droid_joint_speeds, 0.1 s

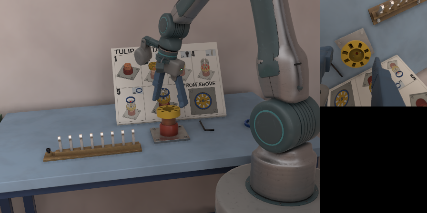R joints -26 9 119 11 38 59, 455 239 132, 18 22 -96, 64 72 28, 90. Torso joints 69. Camera -712 408 491, 94 -14 -32, -16 -99 -4

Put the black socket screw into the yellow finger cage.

[-0.60, -0.02, 0.04, -0.23, -0.44, 1.32, 0.44, 0.000]
